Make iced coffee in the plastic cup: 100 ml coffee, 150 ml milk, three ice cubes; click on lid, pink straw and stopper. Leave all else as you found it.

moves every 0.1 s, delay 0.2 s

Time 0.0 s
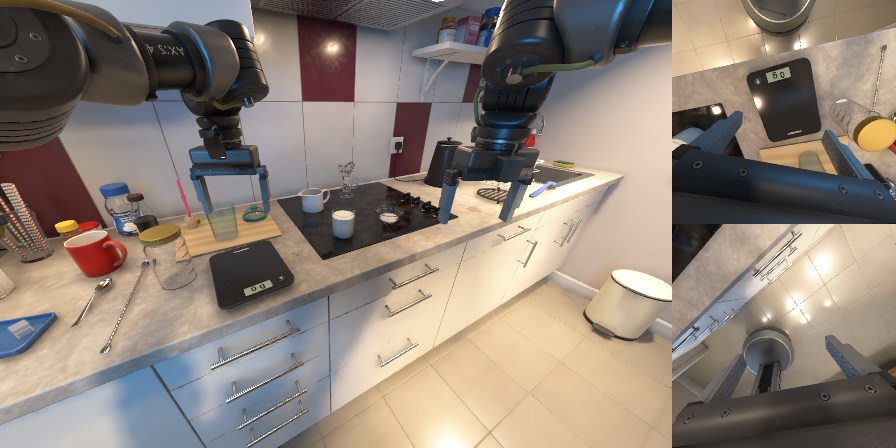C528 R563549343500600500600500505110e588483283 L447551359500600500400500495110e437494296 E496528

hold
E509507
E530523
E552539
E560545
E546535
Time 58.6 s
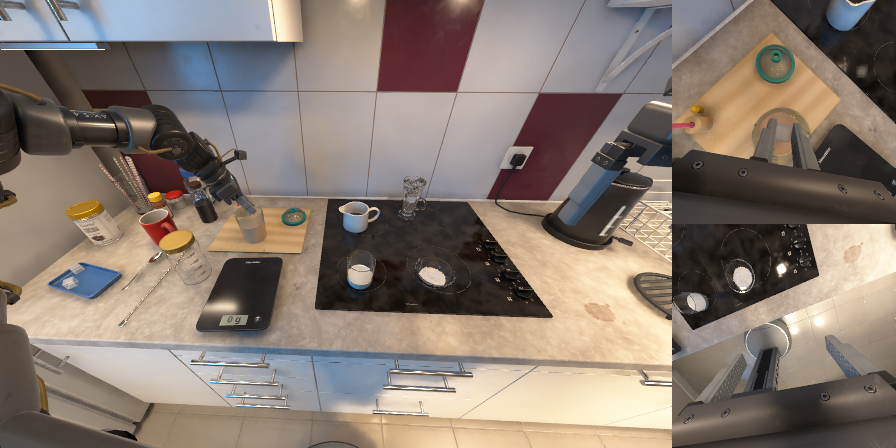C539 R585545302500600500598500480110e611478243 L434601391538590521548500412021e386519318 E511539

hold
hold
L500498500
L498491498
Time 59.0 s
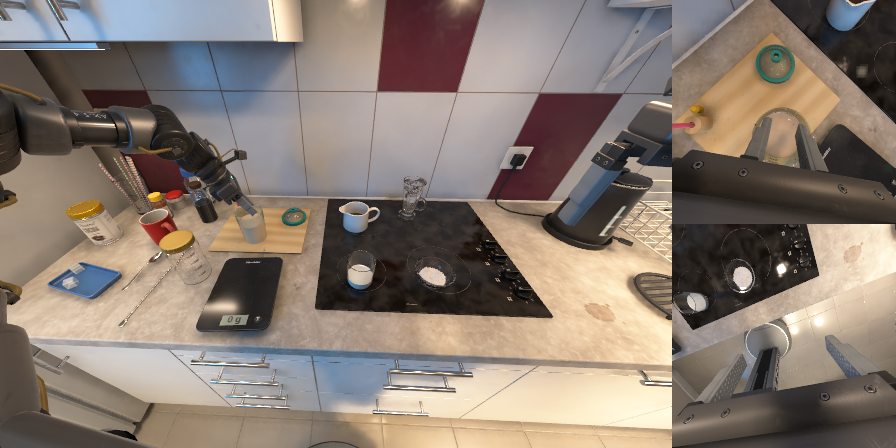C539 R585545302500600500598500480110e611478243 L434601391538590521548500412034e386519318 E511539

L496484494500499500500
L490481484500497501500
L484481472499495501500
L477483457498493501500
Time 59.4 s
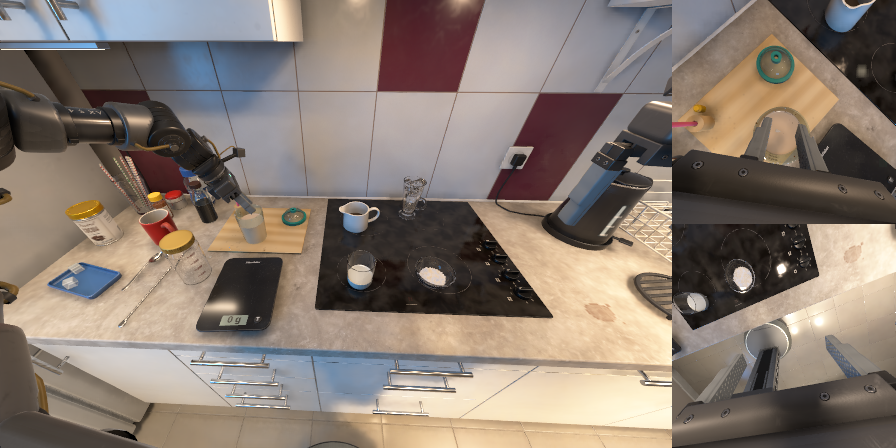C539 R585545302500600500598500480110e611478243 L433597390538590521549500413034e384516315 E511539

L472486446497492502500e461495458
L469488441496491502500
L469488440496490502500
L469487440496490502500
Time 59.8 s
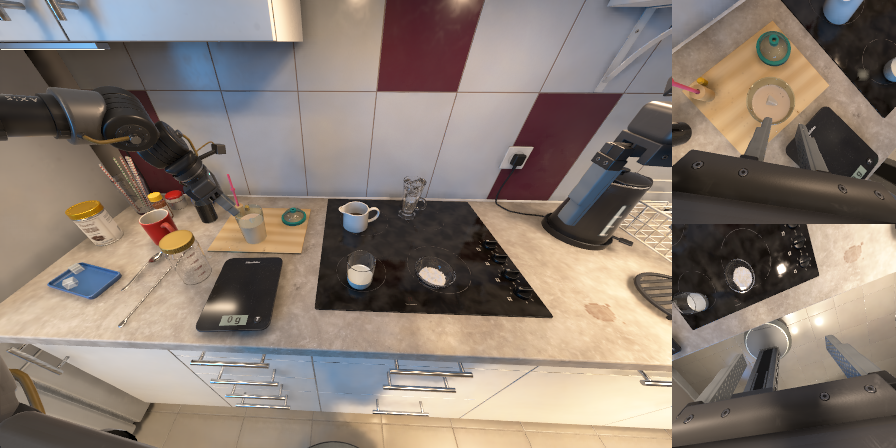C539 R585544302500600500598500480110e611478243 L424591373534591523557499418034e369513300 E511539

L469488440496490502500
L467489441495490503500e466521454
L463492445495490503500e469527457
L454499455495489503500e475525459
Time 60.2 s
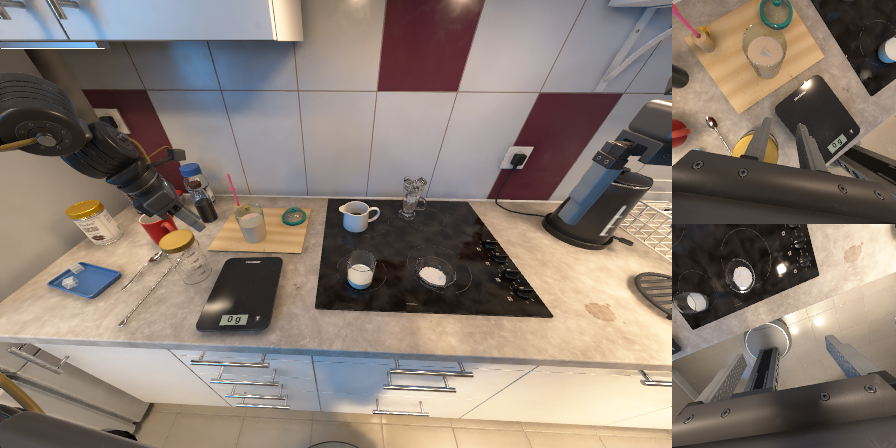C539 R585544302500600500598500480110e611478243 L412586351529593523567497426034e355518281 E511539

L446507469496488503500e482517460
L440516485496489503500e490503466
L436521497497489503500e498489472
L434523503497489503500e499491480
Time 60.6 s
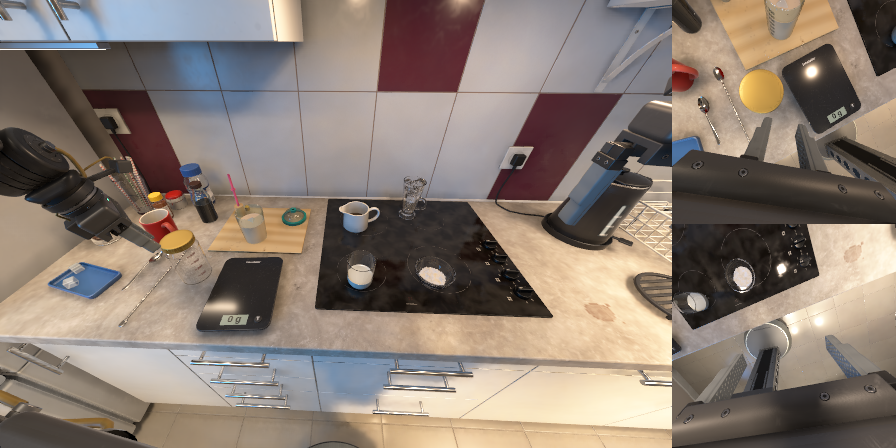C539 R585544302500600500598500480110e611478243 L391587335522595522579496438034e347526266 E511539

L433524505498489503500e498500489
L433524506498489503500
L432525506498489503500
L433525506498489503500
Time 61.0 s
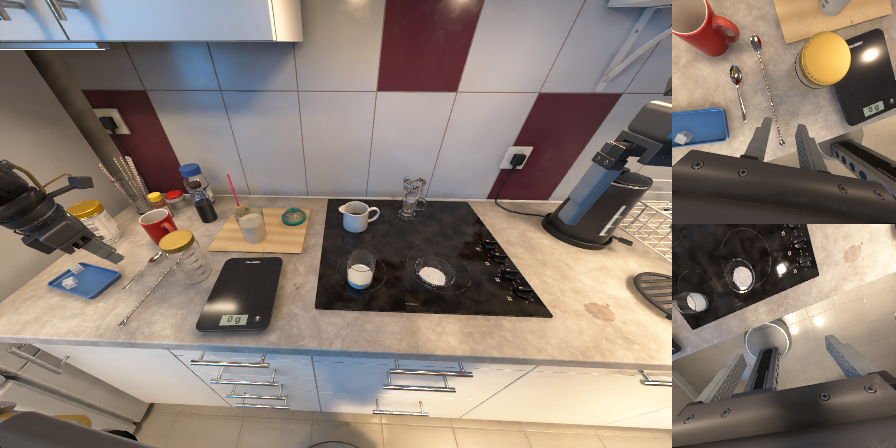C539 R585545302500600500598500480110e611478243 L370596336517596522586496448034e346525260 E511539

L433525506498489503500
L433524506498489503500
L435523506498489503500
L441521505499490503500
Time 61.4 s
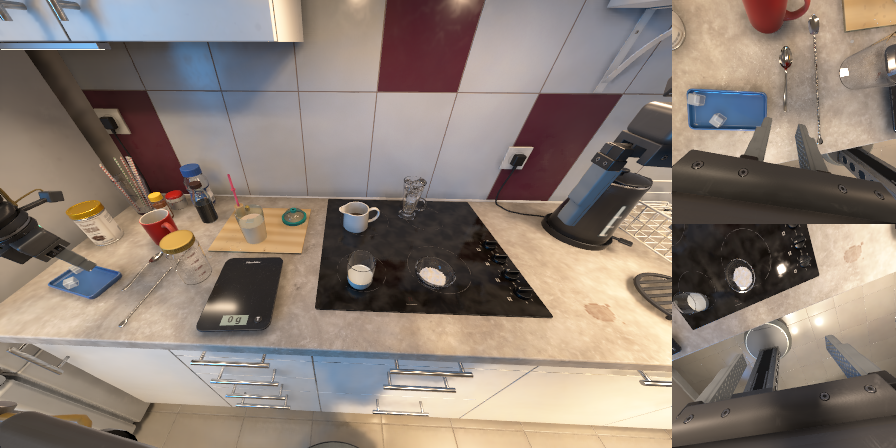C539 R585545302500600500598500480110e611478243 L342606339511597521593497463034e345529264 E511539

L449518504499492503500
L462512503500494503500
L473508502500496502500
L485504502
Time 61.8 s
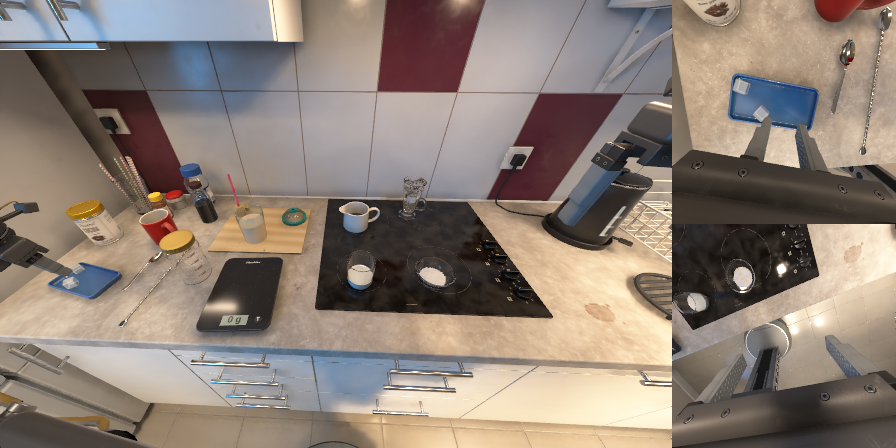C539 R585545302500600500598500480110e611478243 L323614341507598520596499473034e347533272 E511539

L493501501500499501500
hold
hold
hold
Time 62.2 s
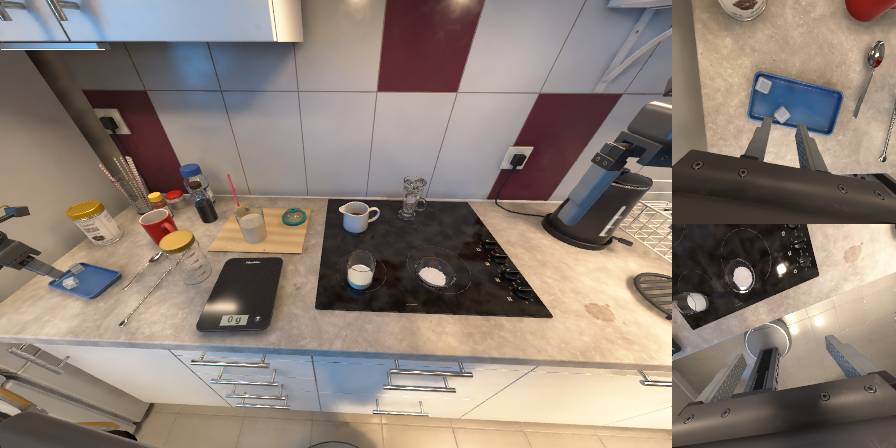C539 R585545302500600500598500480110e611478243 L319615341505598520597500475034e347533274 E511539

L500504501500503500504
L500509503500507500500
L500515505499512500500
L500519506500515500500
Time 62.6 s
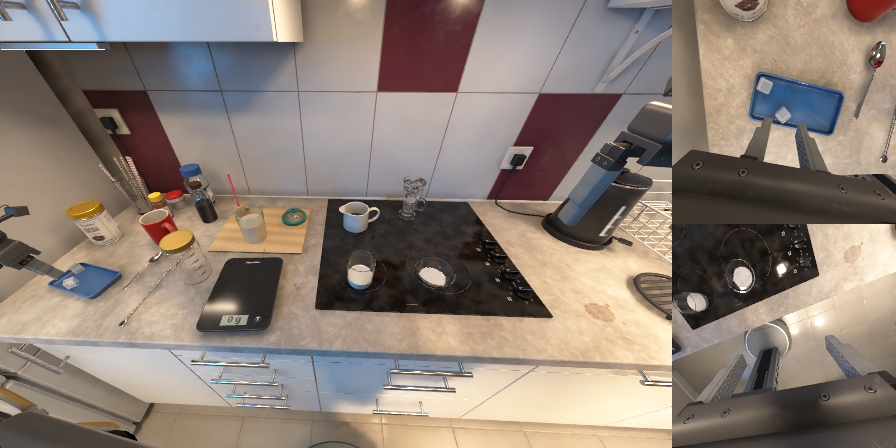C539 R585545302500600500598500480110e611478243 L319616342506598520596500471038e347534275 E511539

L500519505500513500500
L501518504500509500500
L501513503
L501510502
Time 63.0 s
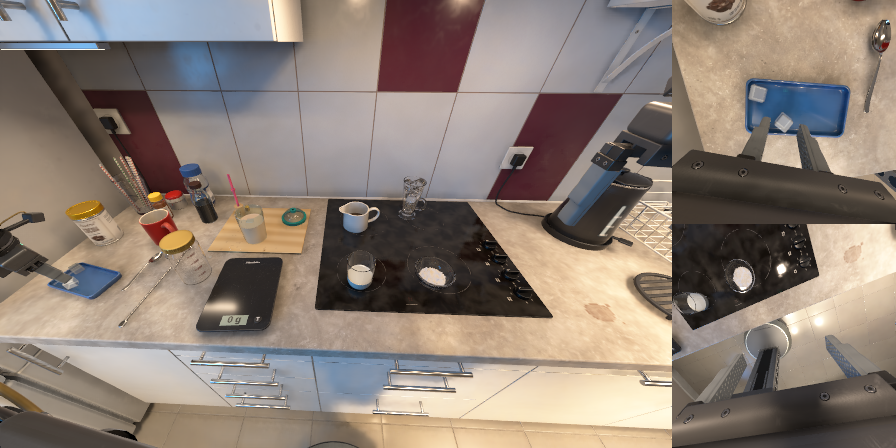C539 R585545302500600500598500480110e611478243 L319623343509598519590500457038e349535281 E511539

L500505501
hold
hold
hold
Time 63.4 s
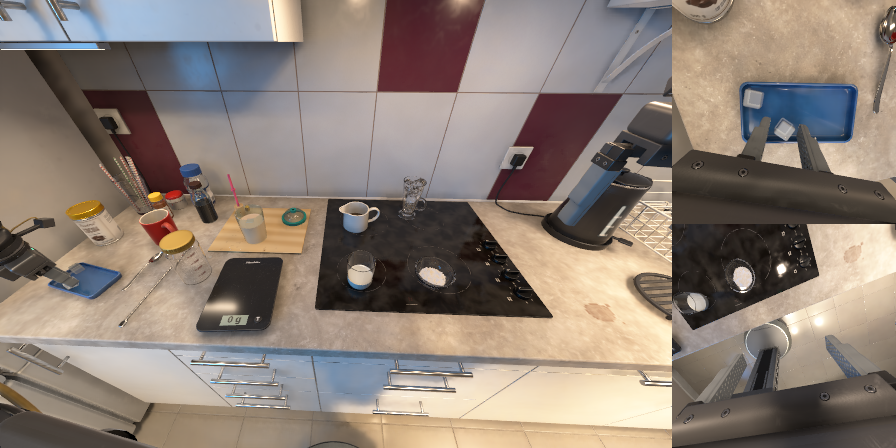C539 R585545302500600500598500480110e611478243 L319626344509598518589500455038e349537282 E511539

L500500500500500500479
hold
hold
hold
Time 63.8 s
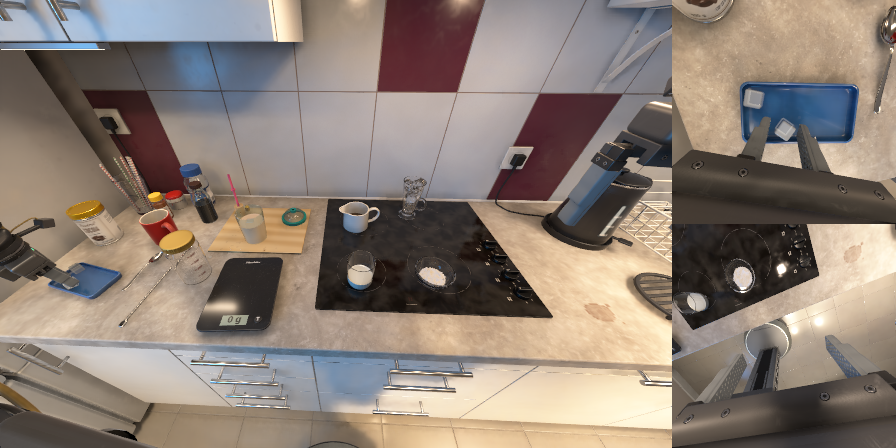C539 R585545302500600500598500480110e611478243 L319626344509598518589500455038e349537282 E511539

L501500499500500500492
hold
L500495499
L500486500500500500504
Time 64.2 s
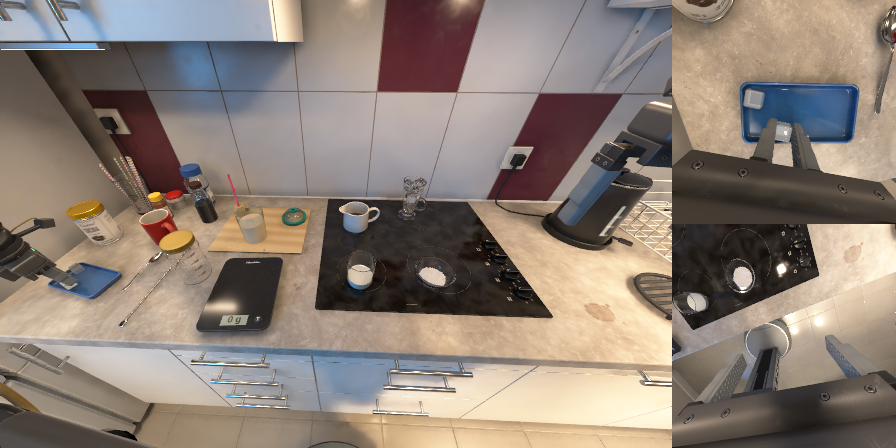C539 R585545302500600500598500480110e611478243 L319626344509598518589500455021e349537282 E511539

L505474501501500500500
L513464502
L528461503502501500500e499481483
L545463504502500499500e496487477
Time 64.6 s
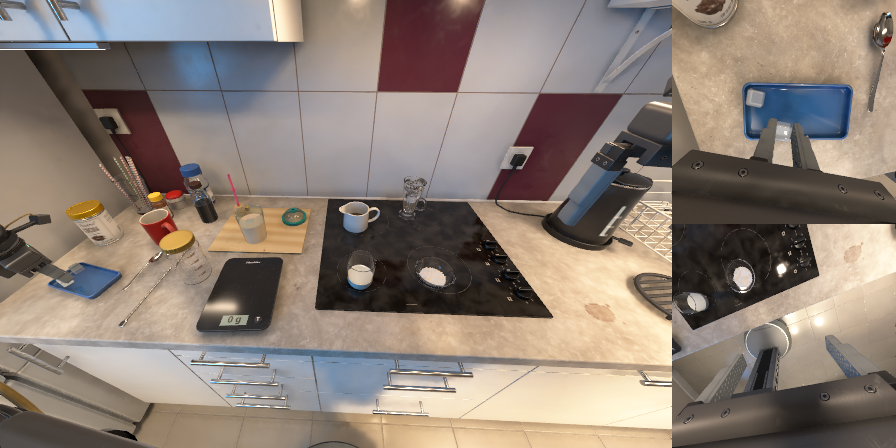C539 R585545302500600500598500480110e611478243 L320620344509598519589500455021e349532279 E511539

L558468505503500498500e495491476
L564469507503500498500e497491481
L564471507503501498500
L565470507503500498500
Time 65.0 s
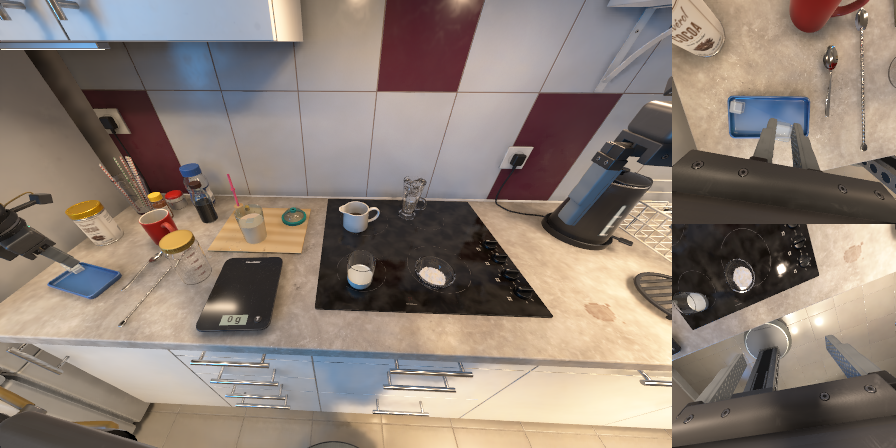C539 R585544302500600500598500480110e611478243 L340605347510597523589501455021e348527271 E511539

L564470507503500497500
L564470507503500497500
L565472508503501497500
L565474511503500498500
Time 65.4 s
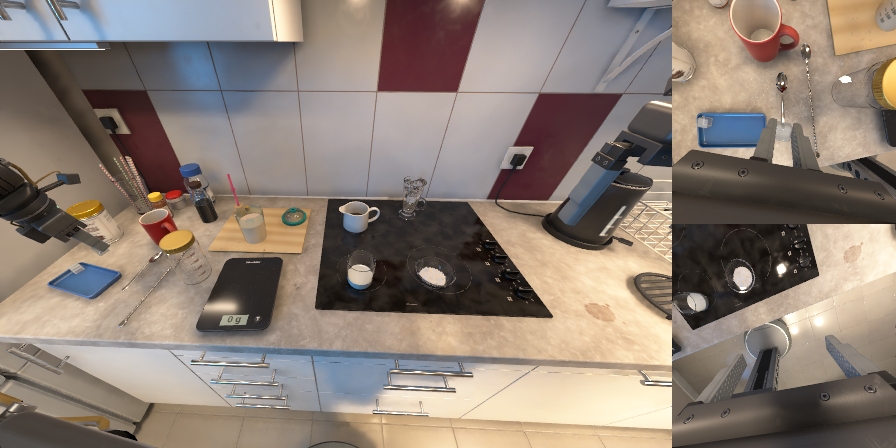C539 R585545302500600500598500480110e611478243 L362594349512596526589501455021e349522269 E511539

L564480517503500497500
L564488526503500497500
L562499534503501497500
L559507541503501497500
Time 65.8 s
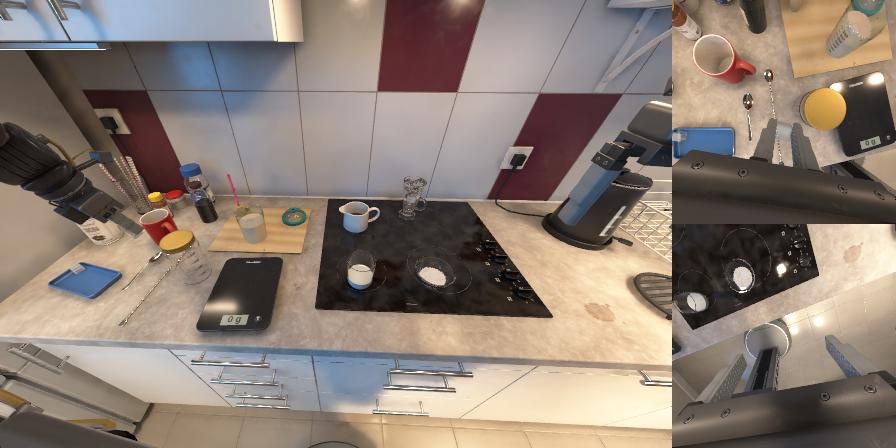C539 R585545302500600500598500480110e611478243 L388585355515594531589501455021e355513276 E511539

L556513545503500497500
L554515548504500497500
L553516547504500497500
L554516547504500498500
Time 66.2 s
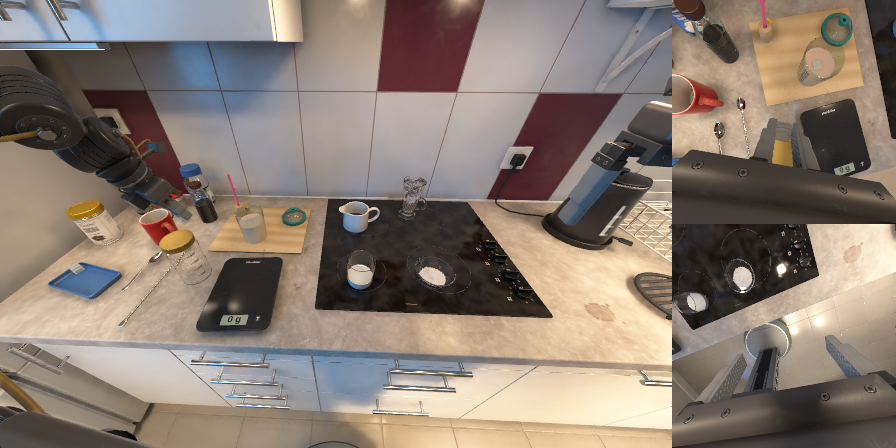C539 R585545302500600500598500480110e611478243 L410588371517592534589501455021e369507294 E511539

L549517542503500498500
L541520536503500498500
L528524526
L516527515
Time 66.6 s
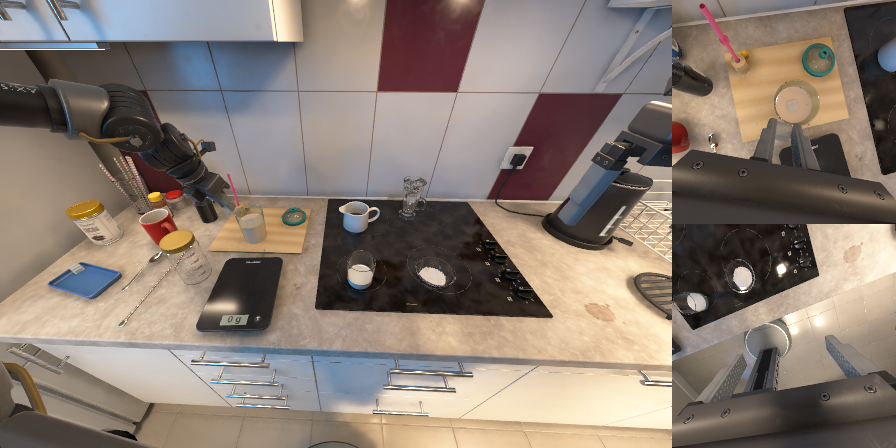C539 R585545302500600500598500480110e611478243 L426593385518591538589501455021e384508310 E511539

L506526507
L502522503e498516509
L501515502e497512505
Le498506502
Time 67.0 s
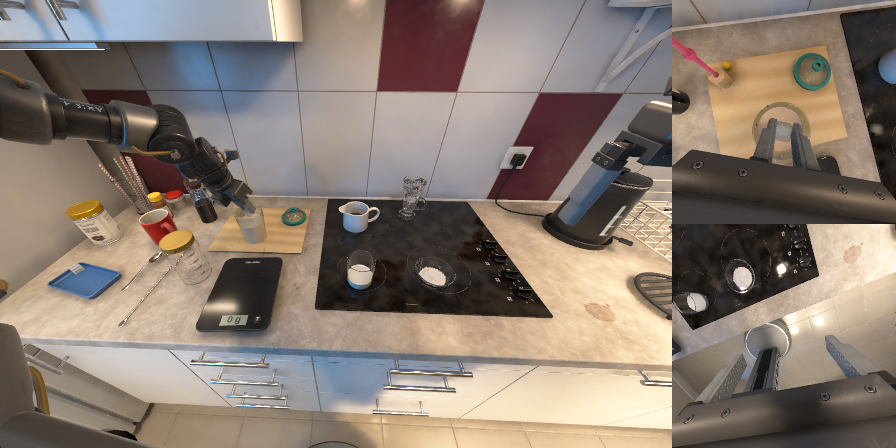C539 R585545302500600500598500480110e611478243 L432603391519590539589500455021e388513316 E511539

hold
hold
hold
L500500500500500500511
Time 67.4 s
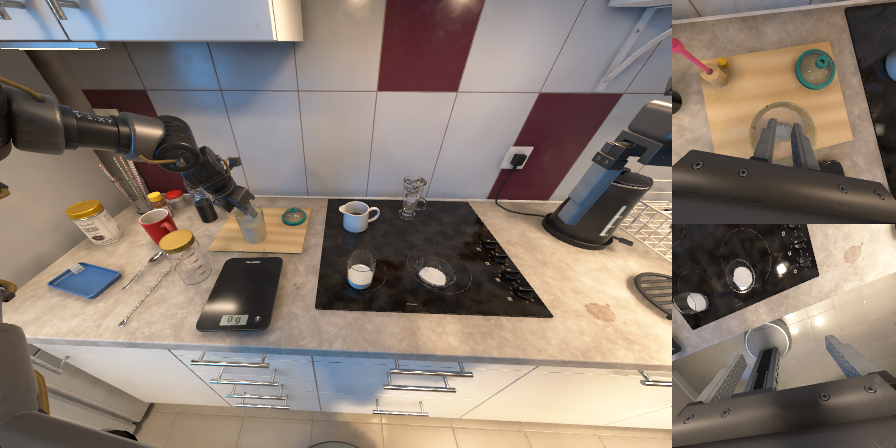C539 R585545302500600500598500480110e611478243 L432606391520590539589500455021e388515317 E511539

hold
hold
hold
L500498499
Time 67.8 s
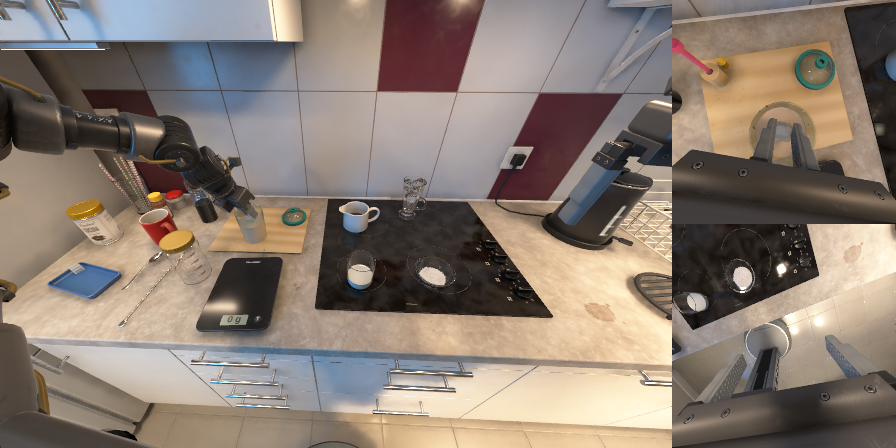C539 R585545302500600500598500480110e611478243 L432606391520590539589500455029e388515317 E511539

L500492498
L498483497
L496474496
L490470494
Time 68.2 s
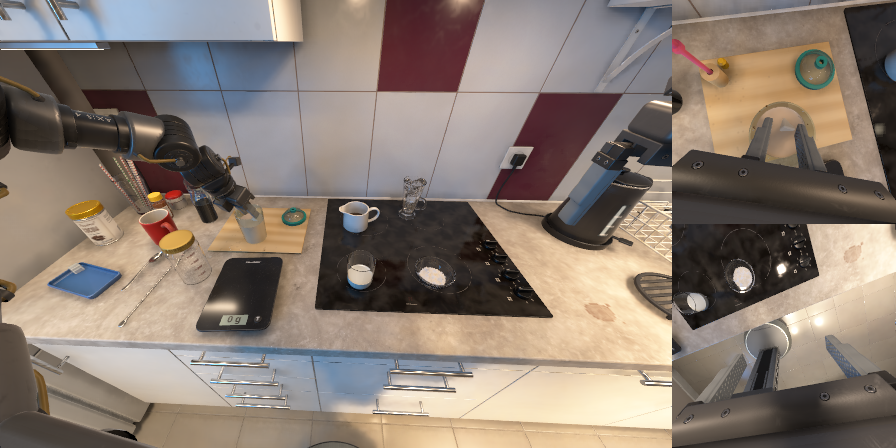C539 R585545302500600500598500480110e611478243 L432603391520590539589500455032e387513316 E511539

L476476490
L460486487
L444493484
L437494482499500500500
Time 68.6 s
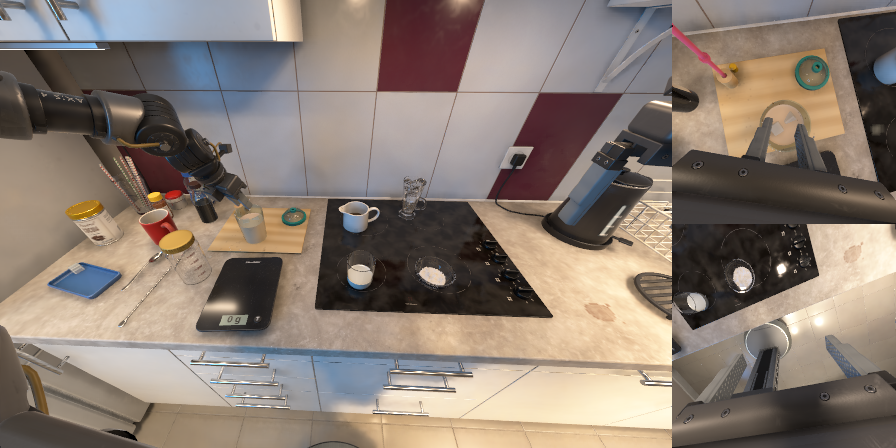C539 R585545302500600500598500480110e611478243 L426594388519590539589500455032e381509309 E511539

L434494480
L436493480
L436493480499500501500e470512468
L436494481
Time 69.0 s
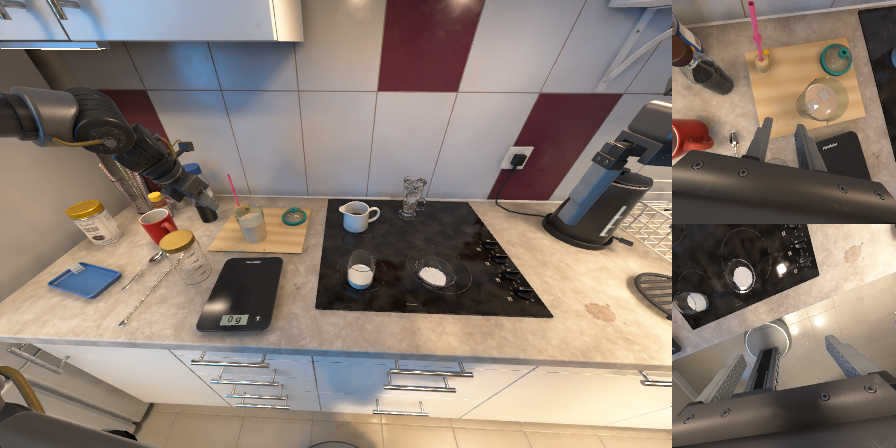C539 R585544302500600500598500480110e611478243 L403592381520590538589500455032e367512295 E511539

L435498481498500501500
L435502481
L435508481
L435513481499499501500
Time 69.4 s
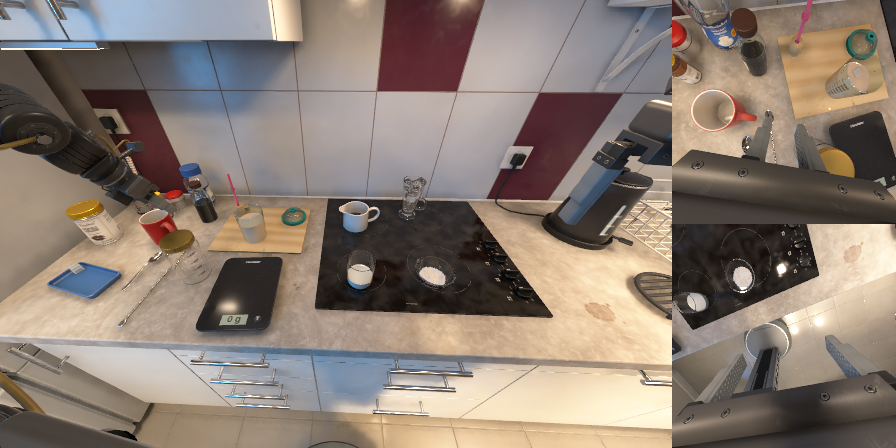C539 R585544302500600500598500480110e611478243 L378590374519591537589500454032e358516285 E511539

L436518482
L438521482499499501500
L438524483
L439524482499500502500
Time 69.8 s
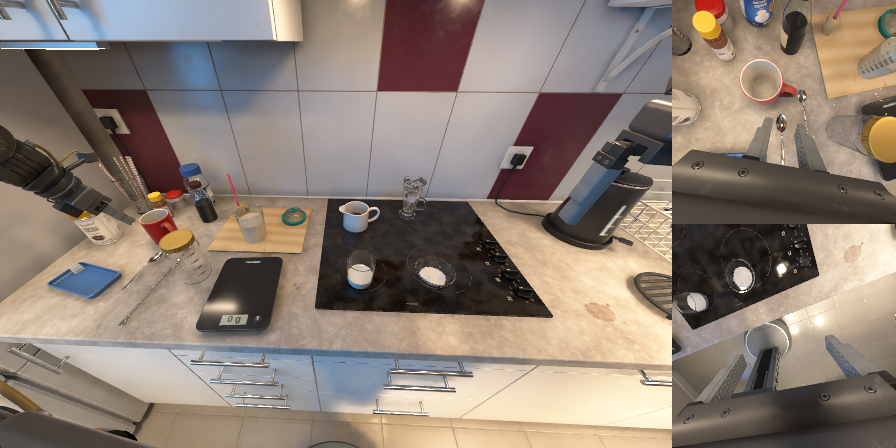C539 R585544302500600500598500480110e611478243 L350596366519591536589499455032e352522279 E511539

L439524482498500502500
L440522482
L445521484499499501500
L454518487
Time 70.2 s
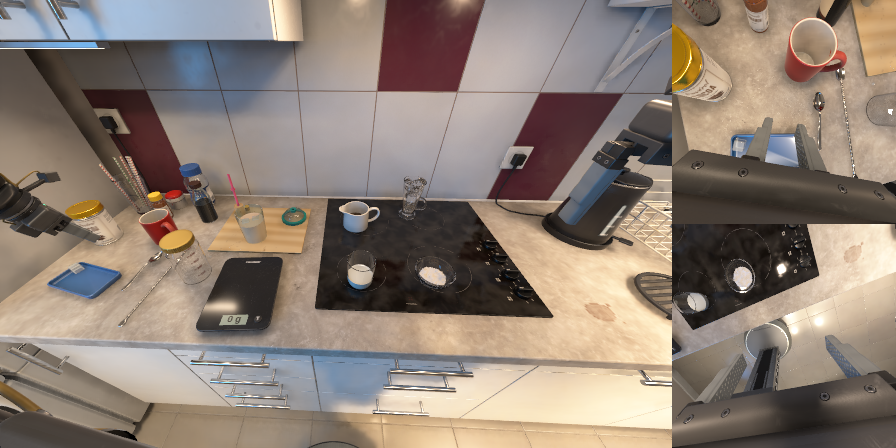C539 R585544302500600500598500480110e611478243 L327605359518592534589499455032e351528282 E511539

L466513490
L476509493
L487504496
hold
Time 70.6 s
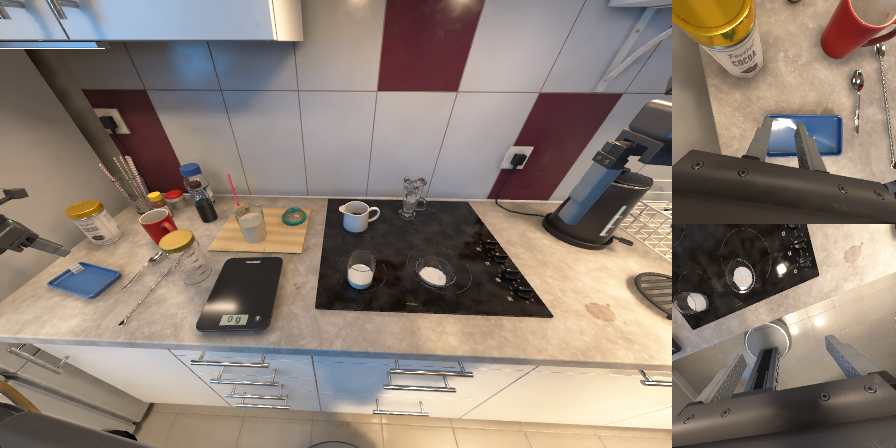C539 R585544302500600500598500480110e611478243 L313611355517592534590500455032e351534286 E511539

L499500500
hold
hold
hold
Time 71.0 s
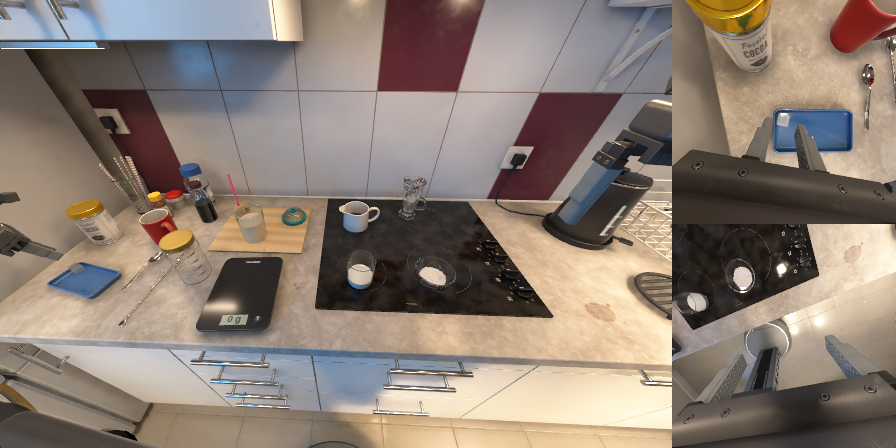C539 R585544302500600500598500480110e611478243 L310612355517592534590500456032e351535287 E511539

L502509502499500500506
L503518504
L504527506
L504528507500499501500
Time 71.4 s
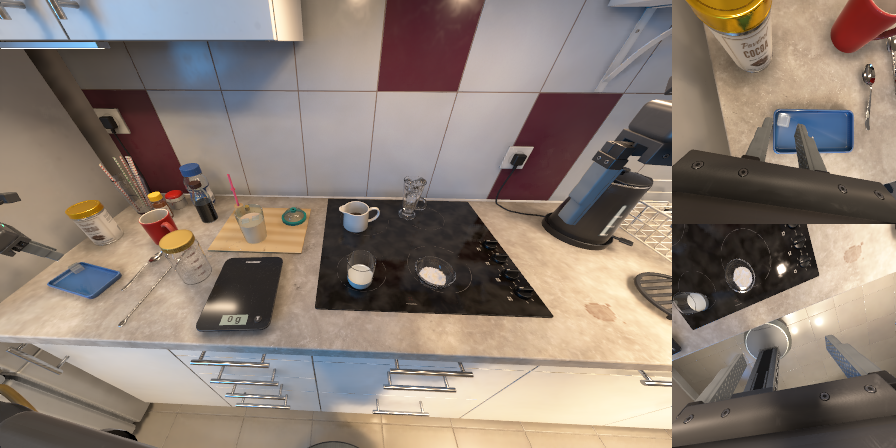C539 R585544302500600500598500480110e611478243 L311614355517593534590500456037e351537288 E511539

L504524505
L503515503
L501507501
hold
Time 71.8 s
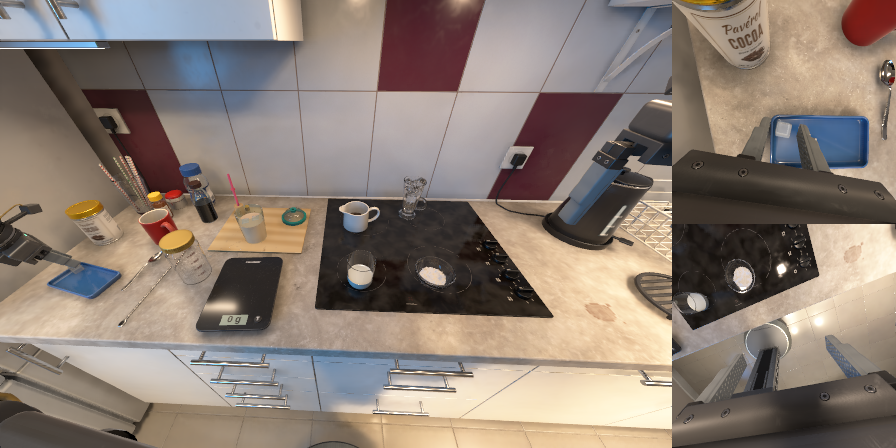C539 R585544302500600500598500480110e611478243 L312623357516593533590500456038e351541289 E511539

hold
hold
L500500500500500500479
hold
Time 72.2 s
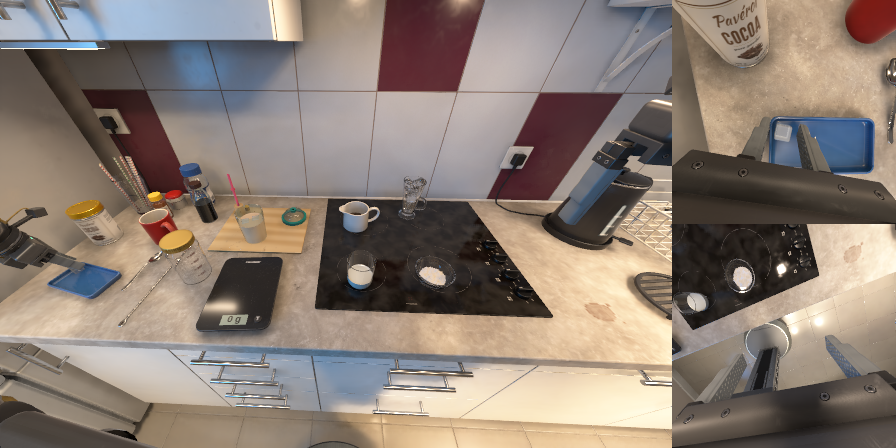C539 R585544302500600500598500480110e611478243 L312625358516593534590500456038e351542289 E511539

hold
hold
L500500500500500500493
hold
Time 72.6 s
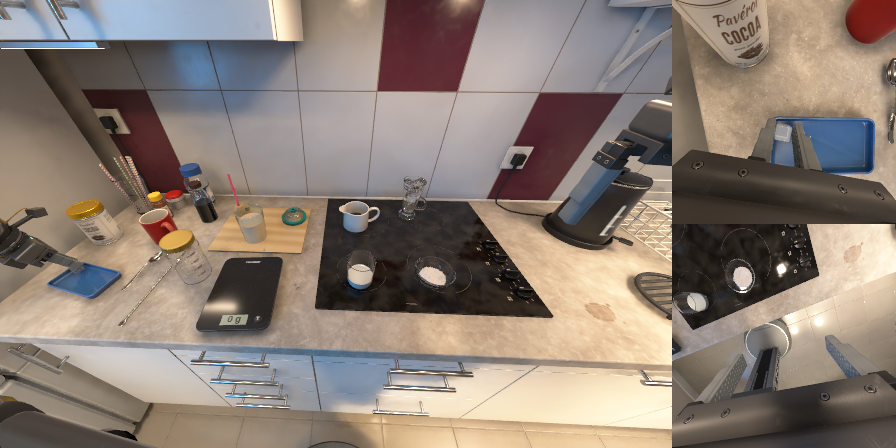C539 R585544302500600500598500480110e611478243 L312625358516593534590500456021e351542289 E511539

L500494500
L500485500
L505473502
L514463504501501499500
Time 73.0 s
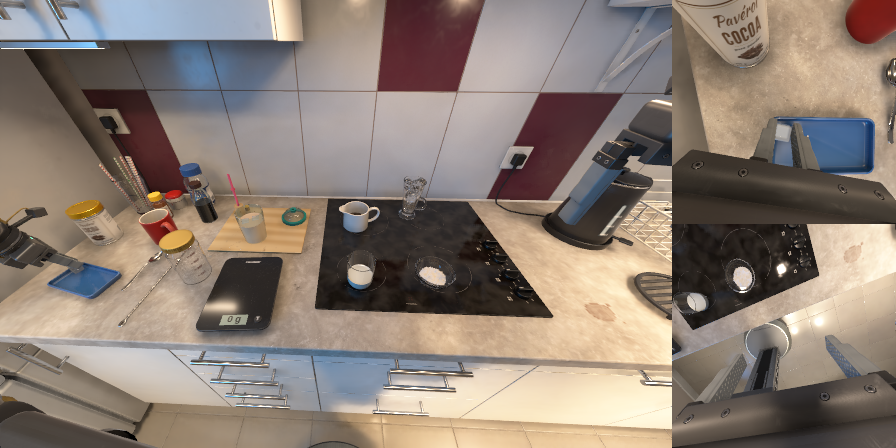C539 R585544302500600500598500480110e611478243 L312622358516593534590500456021e351541289 E511539

L529459508e501474489
L545460512502500498500
L558464515502500498500
L562466516503500498500
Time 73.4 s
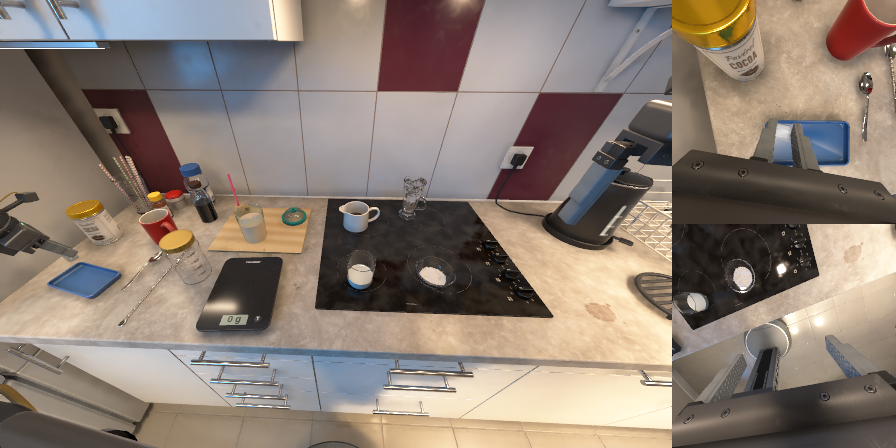C539 R585544302500600500598500480110e611478243 L319610360517592535590500456021e351531285 E511539

L562466517503501498500
L562466518503501498500
L562467517503500498500
L563467517503500498500
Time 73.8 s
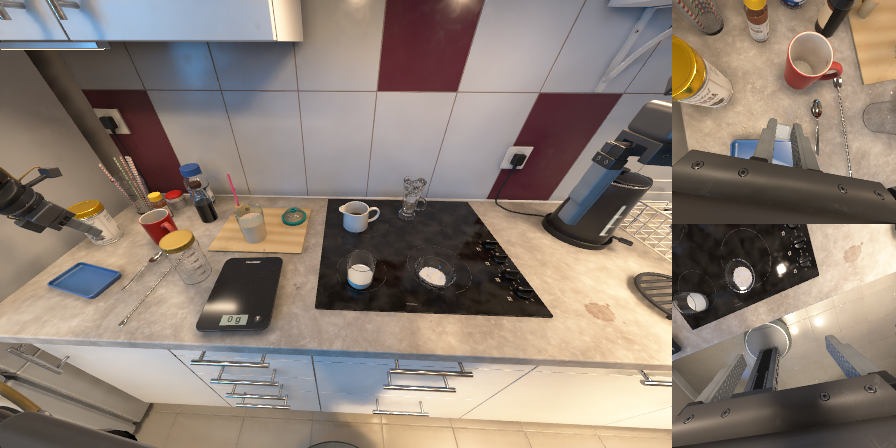C539 R585544302500600500598500480110e611478243 L343597366519590539590500456021e352524279 E511539

L565471518503500498500
L566478519503500498500
L568489519504500498500
L569500519504500498500
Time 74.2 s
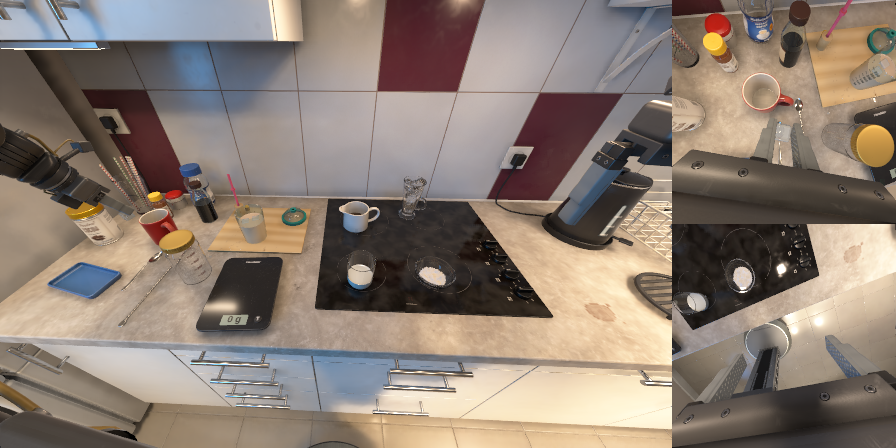C539 R585544302500600500598500480110e611478243 L367585373520588542590500456021e355517281 E511539

L568508519504501498500
L569512519503501498500e518497530
L568513519503500497500e522497533
L569514520503500497500
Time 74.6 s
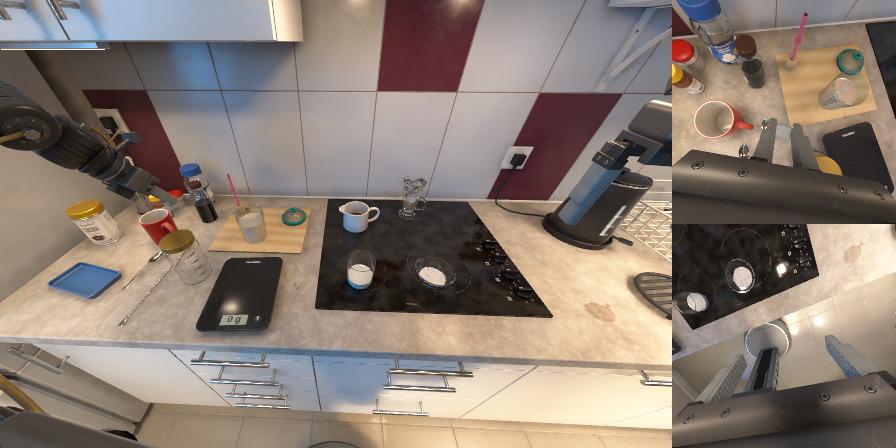C539 R585544302500600500598500480110e611478243 L393585380522586546590501456021e362514290 E511539

L567514519504500498500
L565514518504500498500
L553517516
L535522513
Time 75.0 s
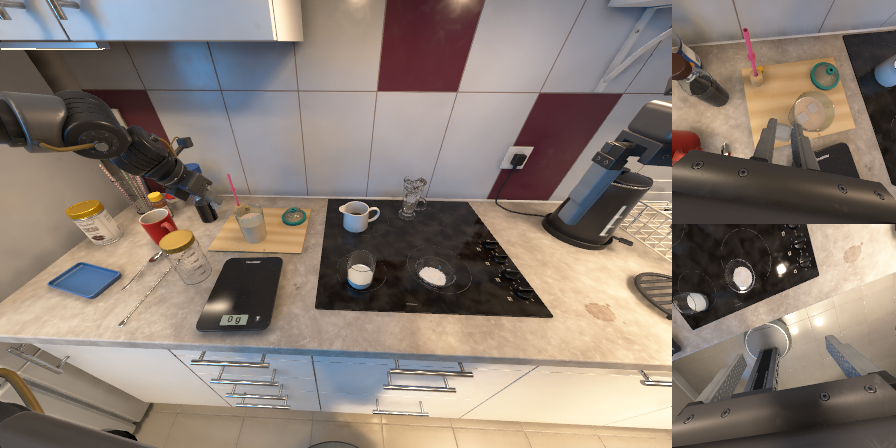C539 R585544302500600500598500480110e611478243 L423591388524583550590500456021e374511303 E511539

L519524510501500499500
L507521507
L501514504
hold
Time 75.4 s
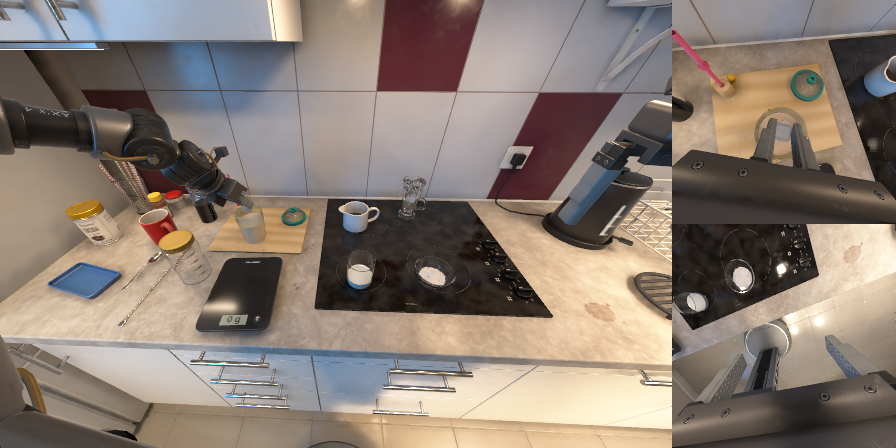C539 R585544302500600500598500480110e611478243 L433599392525582551590500456021e381514312 E511539

hold
hold
L500500500
L500500500500500500513
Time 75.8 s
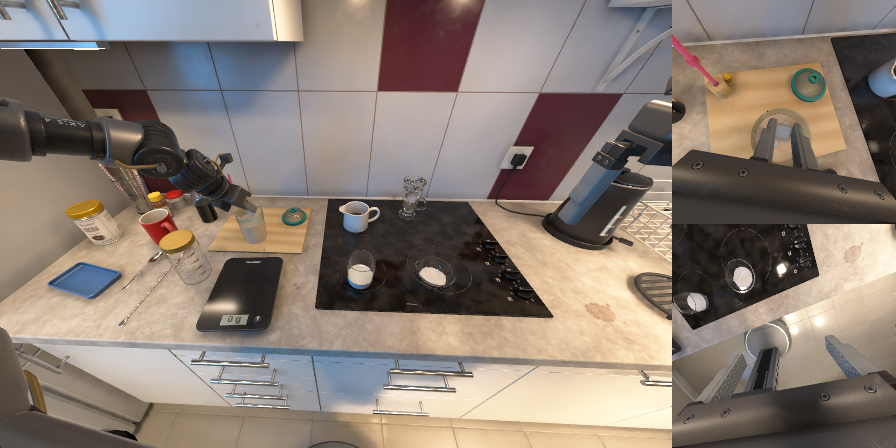C539 R585544302500600500598500480110e611478243 L433601392525582551590500456021e381515313 E511539

hold
hold
hold
L500499499
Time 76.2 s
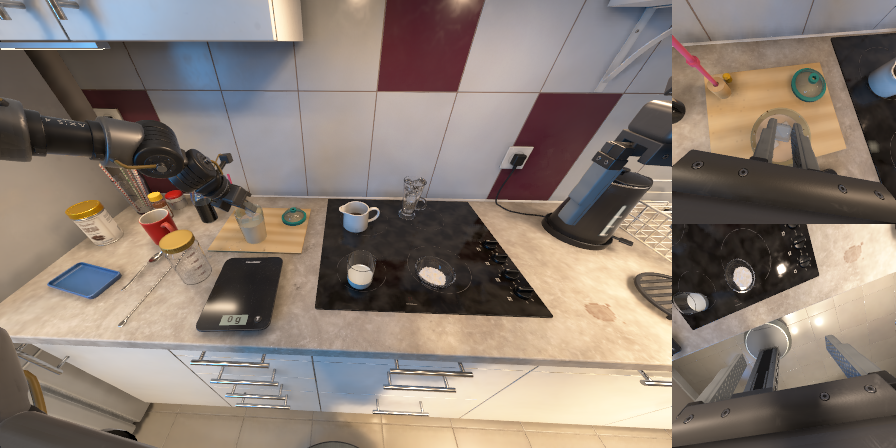C539 R585544302500600500598500480110e611478243 L433601392525582551590500456034e381515312 E511539

L499493498
L497487496500501500500
L494479492501502500500
L489476487502505499500
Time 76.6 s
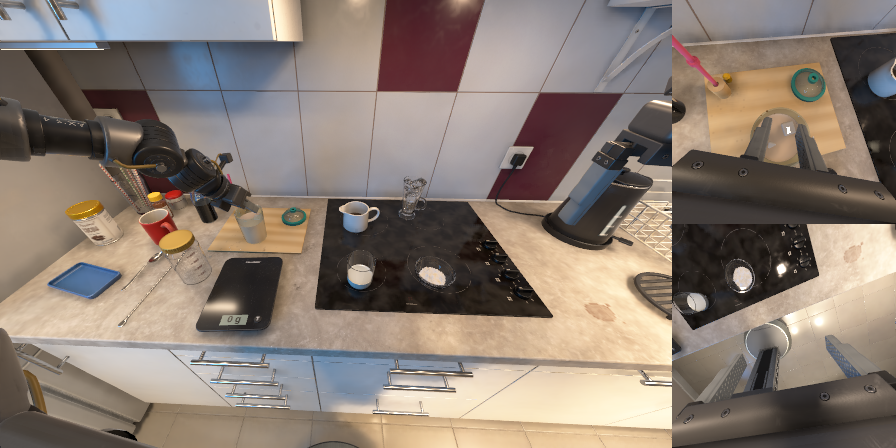C539 R585544302500600500598500480110e611478243 L433599392525582551590500456034e380514311 E511539

L480477479504510497500
L472482471505515496500e450518457
L467486467506518495500
L469487469506517495500
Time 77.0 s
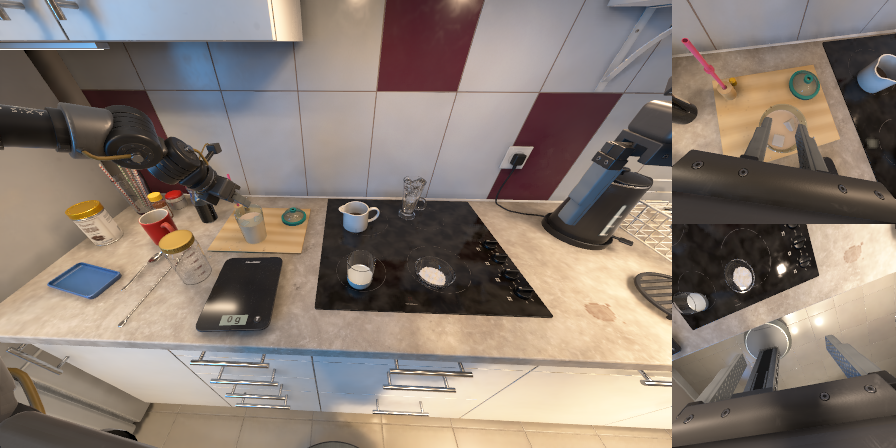C539 R585545302500600500598500480110e610478243 L425590384534579551584499446034e367515299 E511539

L475489473506515496500
L481491479505512497500
L488494486503508498500
L492497491502505498500
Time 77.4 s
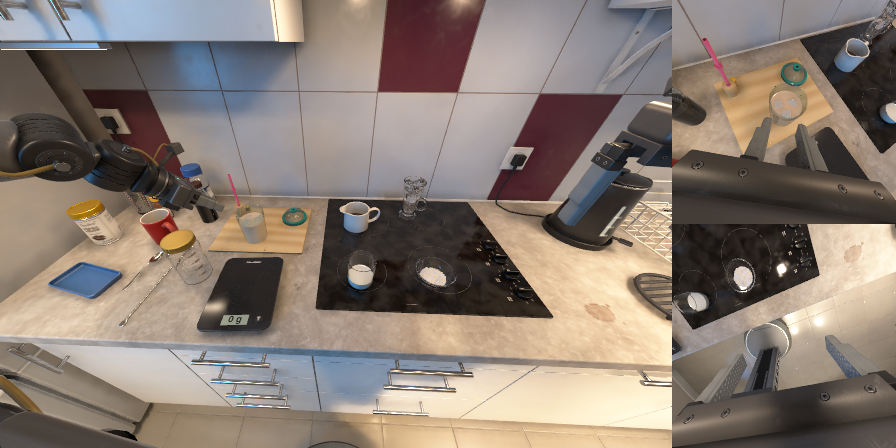C539 R585545302500600500598500480110e611478243 L415586374549572549571500430034e353526284 E511539

hold
L498500498
hold
hold
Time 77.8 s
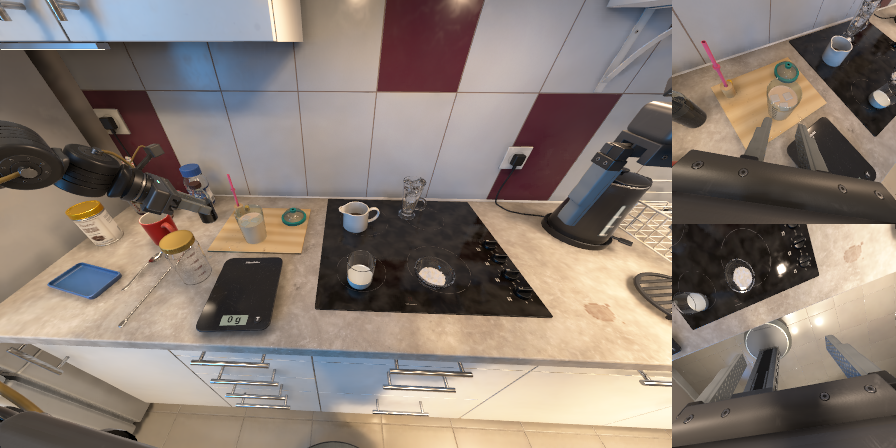C539 R585545302500600500598500480110e611478243 L413585371552570548568500427034e350530280 E511539

hold
B500500497
B500500486
B500500470
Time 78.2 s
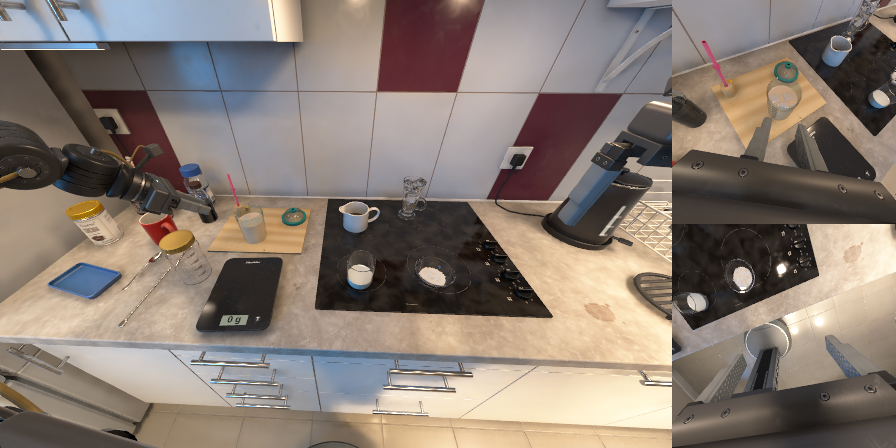C539 R585545302500600500598500480110e611478243 L413585371552571548568500427034e350530281 E511539

R502500499 L502499501 B500500454
L504499501 B500500442
B500500433
R502500499 B500500427
